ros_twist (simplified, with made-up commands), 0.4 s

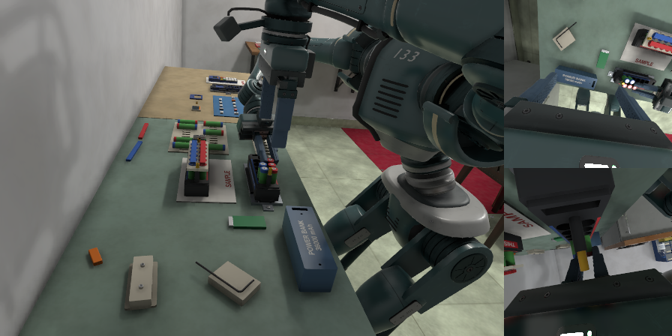R 325 -35 76, -15 86 -49, -99 -17 0, 17. L 378 175 239, 0 0 -100, 0 -100 0, 110. Base. Camera 488 665 417, -16 -87 -46, -99 12 11

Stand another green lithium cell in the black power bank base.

right_twist: {linear: {x: 0.000, y: 0.000, z: 0.000}, angular: {x: 0.00, y: 0.00, z: 0.00}}
right_gripper: {position: 0.032}
left_twist: {linear: {x: 0.000, y: 0.000, z: 0.000}, angular: {x: 0.00, y: 0.00, z: 0.00}}
left_gripper: {position: 0.110}
cmd_vel: {linear: {x: 0.000, y: 0.000}, angular: {z: 0.000}}
